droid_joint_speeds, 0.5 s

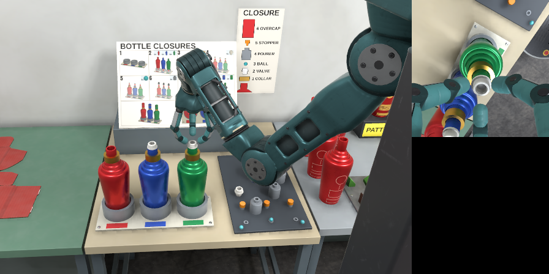R joints -39 27 107 -29 -103 -147, 461 239 267, 0 0 -100, -99 15 0, 31, tips 0 -23 151, 20 12 152, -22 12 152. Torso joints 755. Base. Camera -422 391 839, 82 -18 -54, -19 -98 2

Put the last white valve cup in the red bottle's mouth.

[0.30, -0.16, 0.23, 0.17, 0.04, -0.23, 0.77, 0.000, 0.002, 0.001, -0.001, 0.000, 0.002, 0.003, 0.000, 0.002, 0.000, 0.000, 0.000, 0.000]
